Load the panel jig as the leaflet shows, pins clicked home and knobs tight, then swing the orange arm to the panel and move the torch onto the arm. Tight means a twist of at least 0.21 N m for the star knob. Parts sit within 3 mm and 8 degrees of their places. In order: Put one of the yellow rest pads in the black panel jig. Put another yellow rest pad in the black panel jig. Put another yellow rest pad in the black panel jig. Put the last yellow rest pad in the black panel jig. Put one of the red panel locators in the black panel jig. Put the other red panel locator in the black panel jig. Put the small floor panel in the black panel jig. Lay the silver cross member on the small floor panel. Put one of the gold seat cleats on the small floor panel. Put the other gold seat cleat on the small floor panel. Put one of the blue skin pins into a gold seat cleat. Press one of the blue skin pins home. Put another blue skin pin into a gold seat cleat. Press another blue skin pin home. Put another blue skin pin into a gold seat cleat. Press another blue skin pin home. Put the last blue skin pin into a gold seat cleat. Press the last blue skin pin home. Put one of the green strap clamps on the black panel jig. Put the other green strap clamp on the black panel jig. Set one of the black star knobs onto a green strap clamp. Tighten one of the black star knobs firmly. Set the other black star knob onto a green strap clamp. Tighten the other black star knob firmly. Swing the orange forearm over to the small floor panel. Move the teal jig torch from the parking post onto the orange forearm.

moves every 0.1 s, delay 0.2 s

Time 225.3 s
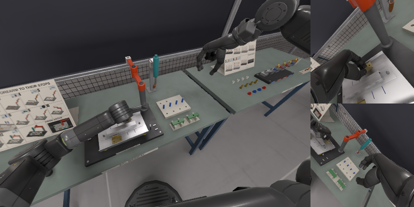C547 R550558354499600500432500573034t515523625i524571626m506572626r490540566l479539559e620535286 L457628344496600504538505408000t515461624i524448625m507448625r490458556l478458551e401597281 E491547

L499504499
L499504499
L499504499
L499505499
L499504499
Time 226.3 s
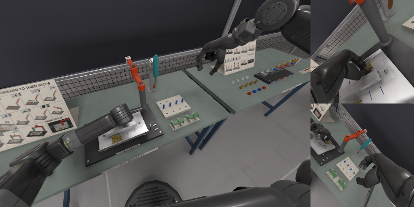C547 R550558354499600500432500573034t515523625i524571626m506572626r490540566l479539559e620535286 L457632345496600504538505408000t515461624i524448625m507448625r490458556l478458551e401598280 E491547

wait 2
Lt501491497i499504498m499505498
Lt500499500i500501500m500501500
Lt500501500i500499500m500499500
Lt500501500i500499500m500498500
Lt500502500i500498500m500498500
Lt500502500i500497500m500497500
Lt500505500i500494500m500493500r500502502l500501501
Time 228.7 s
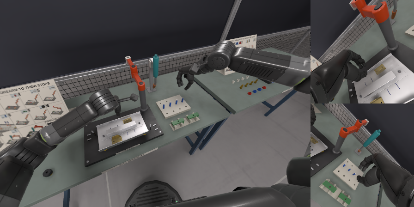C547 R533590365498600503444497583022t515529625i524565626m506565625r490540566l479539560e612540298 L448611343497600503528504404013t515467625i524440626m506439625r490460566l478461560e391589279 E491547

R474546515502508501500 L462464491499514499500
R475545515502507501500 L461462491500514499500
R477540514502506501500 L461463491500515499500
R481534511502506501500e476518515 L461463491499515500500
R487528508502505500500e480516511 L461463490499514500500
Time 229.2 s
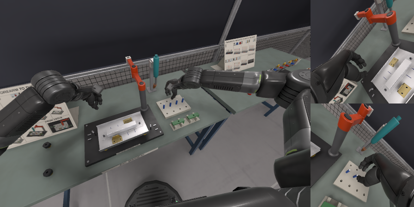C547 R520614373497600506455494589022t515529625i524565626m506565625r490540566l478539560e600550310 L429593339499600503503503400013t515467625i524440626m506439625r490460566l478461560e374576266 E491547

R494522504 L461463490499514500500
R498515501 L462463491499514499500
R500507500 L464464491499514500500
L465466491499514500500
L469469492499513500500
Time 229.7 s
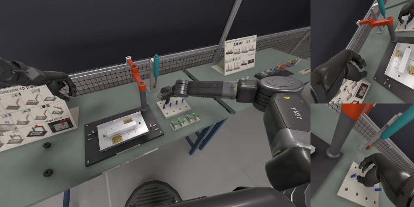C547 R514628377497600508461492592022t515529625i524565626m506565625r490540566l478539560e592558315 L409575335500600502477501403013t515467625i524440626m506439625r490460566l478461560e366565254 E491547

L473473493499510500500
L479478495499508500500
L486485496500506501500
L494491497
hold
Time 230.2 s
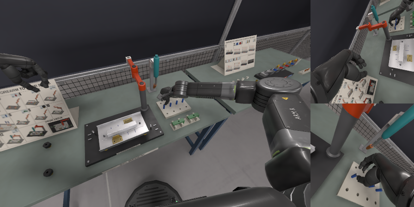C547 R514629377497600508460492591022t515529625i524565626m506565625r490540566l478539560e592558315 L393560331501600500458500409013t515467625i524440626m506439625r490460566l478461560e365560252 E491547

L501499499
hold
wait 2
L502499499
R502498499 L503499499
hold
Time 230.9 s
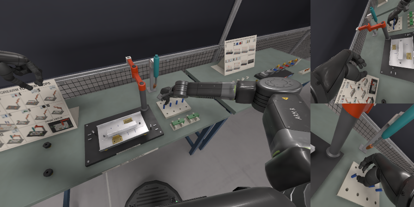C547 R514629377497600508461492591022t515529625i524565626m506565625r490540566l478539560e592558315 L391558331500600500455500411013t515467625i524440626m506439625r490460566l478461560e364559253 E491547

hold
L502498499
hold
R500500499
R500505499 L501499499
R500512499
R501517499
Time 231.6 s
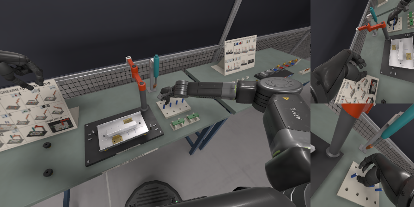C547 R514628377497600508461492591022t515529625i524565626m506565625r490540566l478539560e592558315 L392558331500600500455500411013t515467625i524440626m506439625r490460566l478461560e365559253 E491547

R501518499
R501514499
R501510499
R500504499
hold
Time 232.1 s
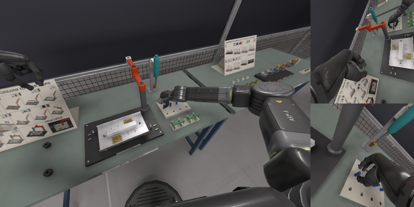C547 R514636377497600508461492592022t515529625i524565626m506565625r490540566l478539560e591563315 L392558331500600500455500411013t515467625i524440626m506439625r490460566l478461560e365559253 E491547

R501499499
Rt500503500i500497500m500497500
Rt500506500i500494500m500495500
Rm500495500
Rt500505500i500494500m500495500
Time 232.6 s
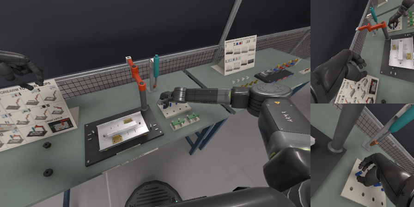C547 R514638377497600508461492591019t515530625i524564626m506564626r490540566l478539560e590564315 L392558331500600500455500410013t515467625i524440626m506439625r490460566l478461560e365559253 E491547

Rt500505500i500494500m500495500
Rt500505500i500494500m500494500
Rt500503500i500493500m500494500
Rt500503499i499497499m500499499
Rt501508497i498497498m500498498r500500499l500500499
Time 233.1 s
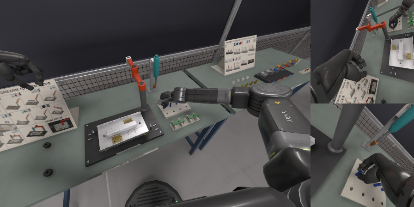C547 R514637377497600508461492591005t515536625i524556626m506556626r490540566l478539560e590564315 L392558331500600500455500410013t515467625i524440626m506439625r490460566l478461560e365559253 E491547

Rt501513495i498495497m500497497r500500497l501500497
Ri499496497m500496498
Rt501509497r500500497l501501497
Rt501508498r500500497l501500497
Rr500500497l500500498
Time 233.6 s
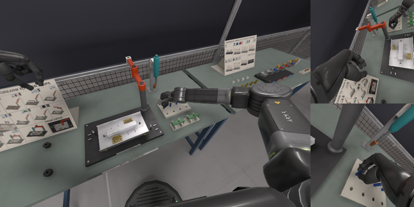C547 R514638377497600508461492592003t515538624i524555626m506556625r490540564l479539557e590564315 L392558331500600500455500411013t515467625i524440626m506439625r490460566l478461560e365559253 E491547

Rr500500497l500500498
hold
R501498499t502509497m500495498r500501497l500501498
R501496499t502510497l500501498
R500489499r500501498l500501498
R500480499t501510497i498494498r500501498e502488501
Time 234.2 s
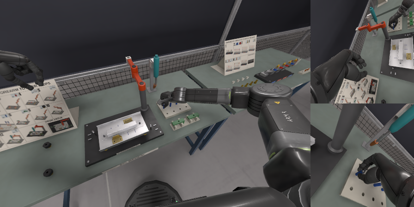C547 R514637377497600508461492591003t515537624i524555626m506556625r490540559l479540554e590564315 L392558331500600500455500411013t515467625i524440626m506439625r490460566l478461560e365559253 E491547

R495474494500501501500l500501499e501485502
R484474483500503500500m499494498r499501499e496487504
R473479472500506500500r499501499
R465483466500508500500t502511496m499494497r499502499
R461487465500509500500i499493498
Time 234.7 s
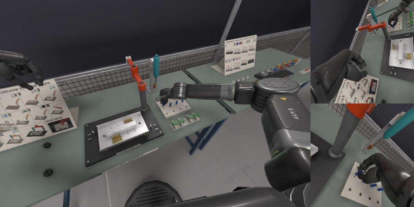C547 R511628374497600508462491592003t515537624i524555626m507556626r490542556l478541551e591558315 L392558331500600500455500410013t515467625i524440626m506439625r490460566l478461560e364559253 E491547

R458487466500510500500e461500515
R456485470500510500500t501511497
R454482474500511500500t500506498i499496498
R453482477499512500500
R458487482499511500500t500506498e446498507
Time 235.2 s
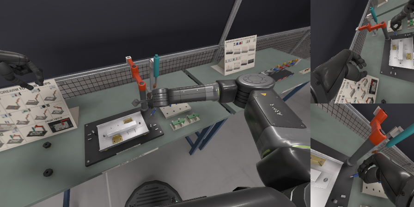C547 R490621358498600509478491597000t516543622i524552625m506551623r490543556l478542551e575559322 L392558331500600500455500411013t515467625i524440626m506439625r490460566l478461560e365559253 E491547

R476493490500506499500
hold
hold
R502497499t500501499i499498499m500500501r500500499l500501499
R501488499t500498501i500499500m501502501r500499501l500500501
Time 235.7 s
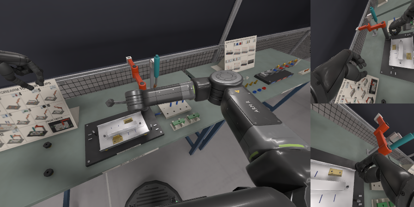C547 R475616351500600508491492599000t516544623i524552625m506552623r489543556l478542551e557558325 L392559331500600500455500410013t515467625i524440626m506439625r490460566l478461560e366559253 E491547

R503481499
R516486502t500496501i500502500m500504501r500498502l500500502
R530499505t500491501i500508500m500508501r500498506l501498504
R542514510500499500500t500487501i500512500m500511501r500499505l501498506e538503495
R548523515r500499507l501499504e544508491
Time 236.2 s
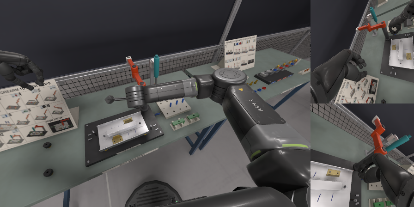C547 R477611351500600509491491599000t515541624i524553625m506554624r490542557l478542552e559556325 L392559331500600500455500411013t515467625i524440626m506439625r490460566l478461560e365559253 E491547

R549522522500498501500i500506500m500505500l500500502e543505489
R547515528500498501500r500500502l500500502
R546509533500498500500r500500501
R546505536r500500501
R545505535500499500500
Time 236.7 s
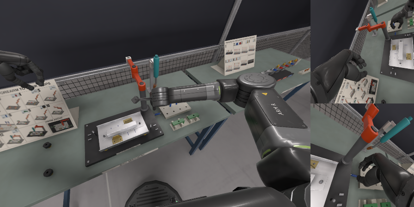C547 R499620361499600508489492599021t515529625i524565625m506565625r490540565l478540558e580558320 L392559331500600500455500411013t515467625i524440626m506439625r490460566l478461560e364559253 E491547

R544506533501498501500l501499501e524497488
R537507528
R530507523
R520512514500499500500
R511513507
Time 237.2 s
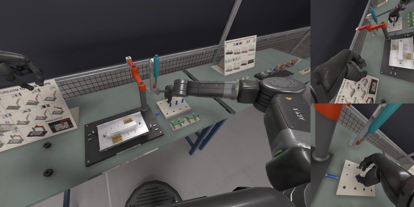C547 R520624378499600509486491599022t515528625i524565625m506565625r490540566l479539560e593558314 L392559331500600500455500410013t515467625i524440626m506439625r490460566l478461560e364559253 E491547

R504510501500500500500
hold
R500499499
hold
hold
